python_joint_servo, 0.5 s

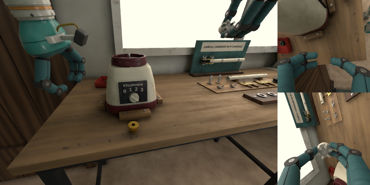R joints 93 81 -55 130 57 -77 -104, 555 -215 238, 71 4 -71, -71 3 -71, 27, tips 0 -23 145, 12 22 146, -12 22 146. L joints 96 78 -75 131 77 -78 75, 439 206 96, 21 0 -98, -98 6 -21, 28, tips 0 24 130, 12 -22 131, -12 -22 131. Torso joints 409. Base. Head 4 27. Camera 191 7 207, 89 7 -45, 8 -100 0
right.servo_j([1.620, 1.419, -0.966, 2.267, 0.994, -1.352, -1.814])
right.gripper.move(0.027)
right.move_thumb(0.000, -0.023, 0.145)
right.move_index(0.012, 0.022, 0.146)
right.move_middle(-0.012, 0.022, 0.146)
left.servo_j([1.684, 1.353, -1.304, 2.280, 1.335, -1.362, 1.303])
left.gripper.move(0.028)
left.move_thumb(0.000, 0.024, 0.130)
left.move_index(0.012, -0.022, 0.131)
left.move_middle(-0.012, -0.022, 0.131)
torso.move(0.409)
base.move(0.000, 0.000, 0.000)
head.move(0.075, 0.463)

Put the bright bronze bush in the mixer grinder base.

right.servo_j([1.618, 1.418, -0.967, 2.266, 0.994, -1.351, -1.814])
right.gripper.move(0.012)
right.move_thumb(0.000, 0.000, 0.135)
right.move_index(0.012, 0.003, 0.139)
right.move_middle(-0.012, 0.003, 0.139)
left.servo_j([1.770, 1.090, -1.357, 2.281, 1.475, -1.422, 0.595])
head.move(0.078, 0.460)
